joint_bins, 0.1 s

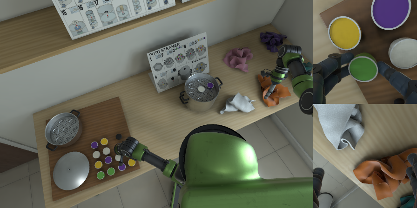R joints -4 58 21 3 -115 4, 695 -172 181, 7 1 -100, 100 0 7, 126, tips 0 -75 146, 12 74 147, -12 74 147. L joints 74 -12 103 -13 -58 -157, 160 561 39, 1 -8 -100, -7 99 -8, 34, tips 0 25 145, 12 -25 146, -12 -26 147. Torso joints 733. Base. Camera 13 306 1131, 41 13 -90, 21 -98 -5

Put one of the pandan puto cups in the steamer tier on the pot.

128 128 128 128 128 128 255 128 128 128 128 128 128 128 128 128 125 127 139 129 118 126 38 128 128 128 128 128 128 128 128 128 128 128 128 128
